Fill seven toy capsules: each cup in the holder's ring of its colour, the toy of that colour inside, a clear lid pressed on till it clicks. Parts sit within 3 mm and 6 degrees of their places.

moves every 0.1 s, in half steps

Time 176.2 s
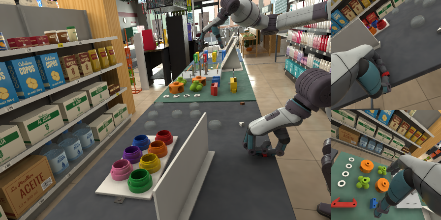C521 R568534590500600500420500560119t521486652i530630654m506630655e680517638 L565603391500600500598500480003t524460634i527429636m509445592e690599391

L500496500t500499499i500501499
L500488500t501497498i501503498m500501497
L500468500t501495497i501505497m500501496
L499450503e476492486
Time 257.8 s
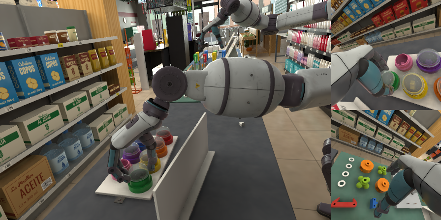C521 R568534590500600500420500560119t521486652i530630654m506630655e680516638 L470589370500600500595500532049t522483653i530414655m506414654e609547379

L500506500
L500506500
L500508500
hold
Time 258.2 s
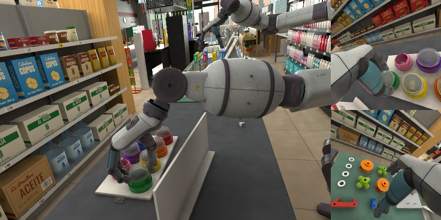C521 R569534590500600500420500560119t521486652i530630654m506630655e680516638 L470590370500600500595500532049t522483653i530414655m506414654e609547379

hold
hold
Lt500484499i499508498m501505499
Lt501474496i499514496m501508498
Lt501468494i499518495m501510497
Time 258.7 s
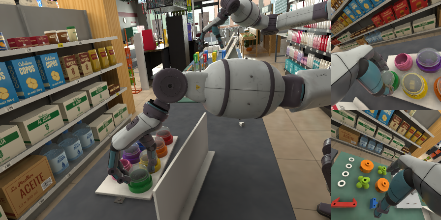C521 R569534590500600500420500560119t521486652i530630654m506630655e680517638 L470590370500600500595500532047t522482653i530415655m506414654e609547379

Lt502469494
Lt502467493i500519494m500513496
hold
L500510500
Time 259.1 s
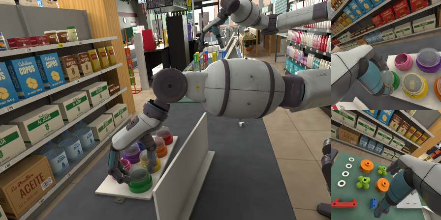C521 R569534590500600500420500560119t521486652i530630654m506630655e680517638 L470590370500600500595500532046t521482653i530415654m506415654e609547379

L500512500
L500516500
L500520500
L500520500
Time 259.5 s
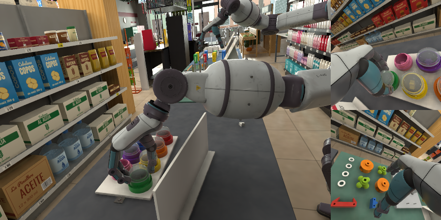C521 R569534590500600500420500560119t521486652i530630654m506630655e680516638 L470590371500600500595501532046t521482653i530416654m506415654e609548379

L500520500501500497500
hold
hold
L500510500
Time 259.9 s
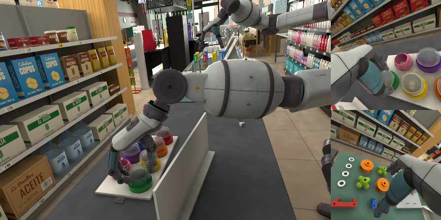C521 R569534590500600500420500560119t521486652i530630654m506630655e680517638 L469590371500600500595500532046t521482653i530416654m506415654e608547379

L502502499
L500496500
L502490499
hold
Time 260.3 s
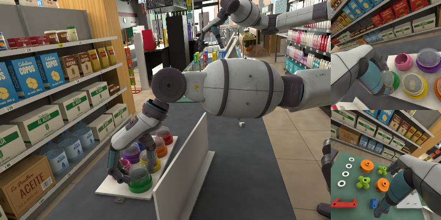C521 R568534590500600500420500560119t521486652i530630654m506630655e680517638 L469589370501600500595500532046t521482653i531416654m506415654e608547379

hold
L500498500
hold
hold
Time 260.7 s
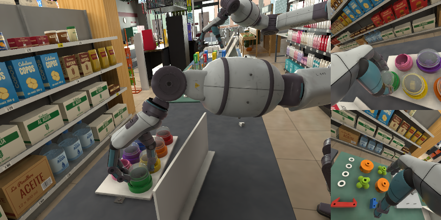C521 R568534590500600500420500560119t521486652i530630654m506630655e680516638 L470589370501600500595499532046t521482653i531416654m506415654e608547379

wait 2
L500504500t504467493i499518495
L500508500
L499510503
L499508503
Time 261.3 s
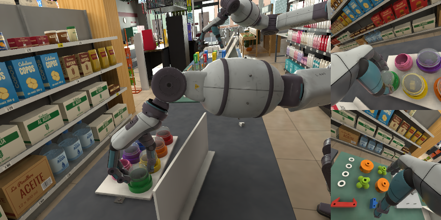C521 R568534590500600500420500560119t521486652i530630654m506630655e680516638 L469590371501600500595499532046t522481653i530415654m506415654e608547379

L500506500
hold
hold
hold
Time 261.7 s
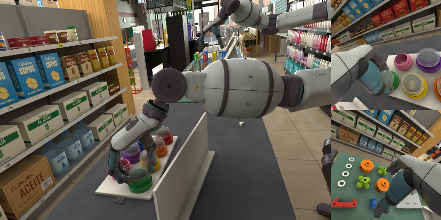C521 R569534590500600500420500560119t521486652i530630654m506630655e680516638 L469590371501600500595500532046t522482653i530415654m506415654e608547379

Lt501483498i499510498m500506499
Lt500499500i500500501m500501500
L503502501t500501500i500499500m500499500
L505504501
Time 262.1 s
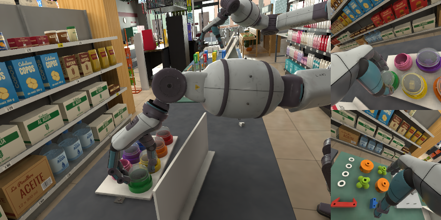C521 R568534590500600500420500560119t521486652i530630654m506630655e680516638 L470590371500600500595500531050t522483653i530413655m505413655e608547379

L508502502t500501500i500500499m500499500
L509496504i500500499
L506488503t500504500i500496500m500496500
L501478502500500500500t500505500i500489500m500488499
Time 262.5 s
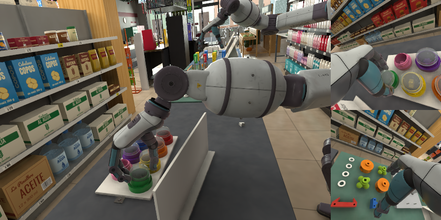C521 R568534590500600500420500560119t521486652i530630654m506630655e680517638 L471589371500600500595500532055t522485653i530409654m505410655e609547378

L495464507t500507500i500484500m501485499
L491452521500502500500t500508500i500485500m501485500
L493448552500508500500t500509500i500489500m500489500e490480499
L498452584500512500500t500505499
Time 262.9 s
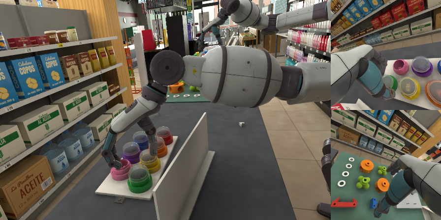C521 R568534590500600500420500560119t521486652i530630654m506630655e680516638 L470579378500600500596500528082t522495654i530392654m506392654e608544378

L502464607500514500500t500502500
L504476618502516499500t500499500
L503486621502518499500t500498500
L503490621502518499500
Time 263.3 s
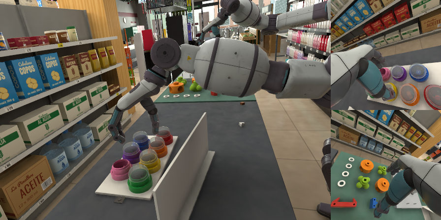C521 R568534590500600500420500560119t521486652i530630654m506630655e680516638 L470575402500600499598500517083t522494653i530391654m506390654e606545381

L503494621500516500500
L503496621502516499500
L501502622502516499500
L501502622502518499500
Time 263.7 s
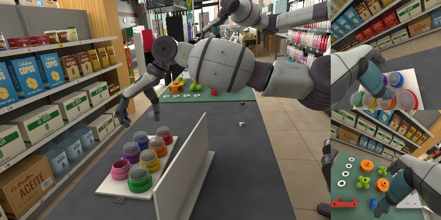C521 R568534590500600500420500560119t521486652i530630654m506630655e680516638 L471574426500600499600500506083t522494653i530391654m506390654e601549388

L504506623500518500500
L503504621500516500500
L503506621502516499500
L503504621503516501500
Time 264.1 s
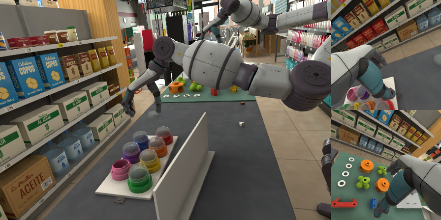C521 R568534590500600500420500560119t521486652i530630654m506630655e680516638 L472575451501600499600499494083t522494653i530391654m506390654e596553398

L503506621501516502500
L503506621500518500500
L503508621500518500500
L503514621500516500500
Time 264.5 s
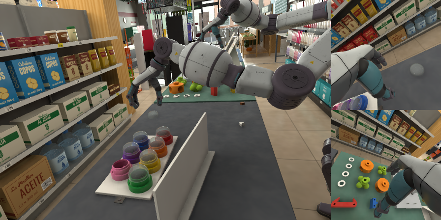C521 R568534590500600500420500560119t521486652i530630654m506630655e680516638 L473577476500600499598500483083t522494653i530391654m506390654e591556411

L503524616500514500500
L502528607502514499500
L502538584503512501500
L502544559501510502500
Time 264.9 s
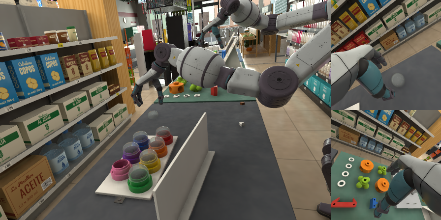C521 R568534590500600500420500560119t521486652i530630654m506630655e680516638 L473583496501600500597499474083t522494653i530391654m506390654e588560425

L502540531
L501532513
L499518503
hold
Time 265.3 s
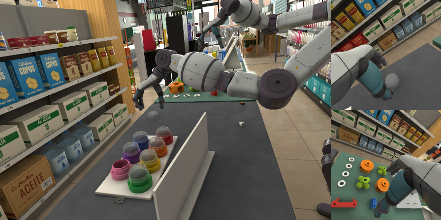C521 R568534590500600500420500560119t521486652i530630654m506630655e680516638 L473589498500600499596500472083t522494653i530391654m506390654e589562427

hold
hold
hold
L500528500t500496500i499504500m500504500
L500552500500502500500t500492500i499508500m500507500
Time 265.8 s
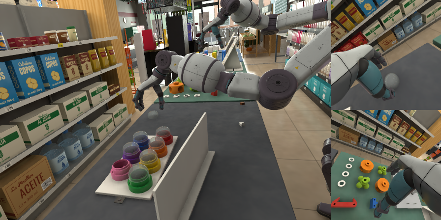C521 R569534590500600500420500560119t521486652i530630654m506630655e680516638 L473592499500600500596500472079t522492653i530392654m506392654e589563427

L500558500t499489500i500511500m500510500
L497538499t499488500i500511500m500511500
L500518500t500496500i500501500m500506500
Lt500494500i500504500m500502500
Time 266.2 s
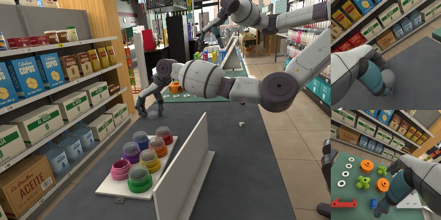C521 R568534590500600500420500560119t521486652i530630654m506630655e680516638 L473599499500600500596500471058t521481653i530402655m506403654e591565428

Lt501484498i500511499m500504499
Lt502473495i500520497m500508498
Lt500503500i500499500m500500501
Lt500501500i500502500m500499501
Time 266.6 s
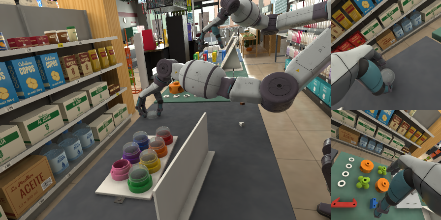C521 R568534590500600500420500560119t521486652i530630654m506630655e680516638 L473599499500600499596500471049t521475653i530406654m506405654e591566428

L500492500t501494499i500506499m500501500
L499484498t501486498i500509499m500504499
L497468488t501488498
L496458472t501490499
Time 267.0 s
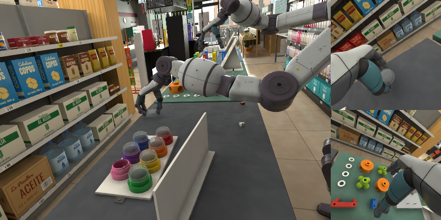C521 R568534590500600500420500560119t521486652i530630654m506630655e680516638 L473594497500600499596500471046t521474652i530407654m506407654e591565427

L493450444t501493499i499506499m500502500e493472460
L490452418t501495500i499505500m500501500
L485456393t500497500i499503500m501500500
L483462387t500498500m500499500
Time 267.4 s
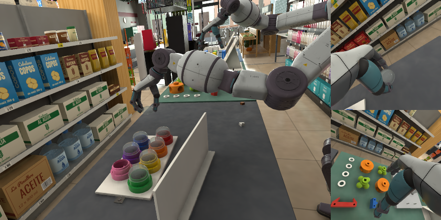C521 R568534590500600500420500560119t521486652i530630654m506630655e680517638 L470585480500600499596500471047t521475653i530407655m506407654e590559417

L481468384t500499500i500502500
L481474384t500499500i500501500
L483476383
L483480383t501500500
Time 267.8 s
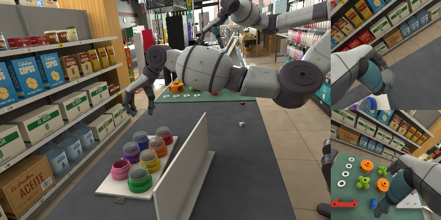C521 R568534590500600500420500560119t521486652i530630654m506630655e680517638 L467579456500600500596500471049t521476653i530407655m506406654e592553406

L482480381
L482482381
L482484381t500499500i500501500
L482484381
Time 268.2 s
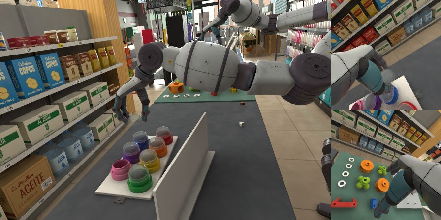C521 R568534590500600500420500560119t521486652i530630654m506630655e680517638 L463576432500600500596500471050t522477653i530407655m506406654e594547397

L482488381
L483492383t500497499
L482496381
L482500381
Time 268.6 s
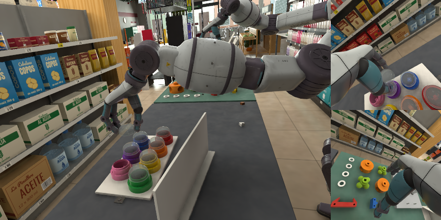C521 R568534590500600500420500560119t521486652i530630654m506630655e680517638 L459574408500600500596500471050t522476653i530406655m506406654e594541392

L482508385i500503499
L485518393t500496500i500504499m500501500
L489532416t500495500
L490540439t500493500i500504500m500502500
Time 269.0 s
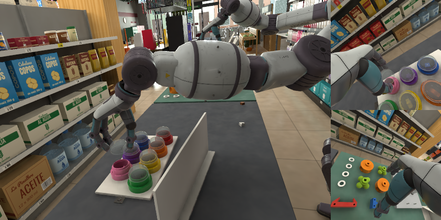C521 R568534590500600500420500560119t521486652i530630654m506630655e680517638 L456579388500600500596500471049t521476653i530407655m506406654e591535393

L493538467
L496530486t500496500m500501500
L499518498t500498499i500503499
Li500502499m501500500
